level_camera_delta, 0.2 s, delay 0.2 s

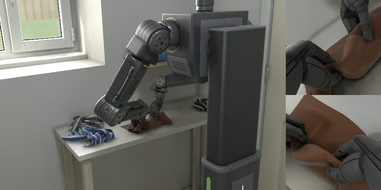R 50 585 1508, 14 66 -74, -56 67 49, 0, tips 13 39 102, 17 50 105, 4 51 104, -10 52 101, -22 72 93. L -20 603 1459, 16 96 25, 34 18 -92, 0, tips 13 -36 102, 17 -47 105, 4 -47 104, -10 -44 102, -23 -45 92. Base. Camera 1420, -1 29 96, 100 3 0

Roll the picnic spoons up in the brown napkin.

R501503498499500500500t500503499i501497499m500499500r500500500l499503499 L499498502477500485500t501496498i500504498m500501499r500499500l500500500
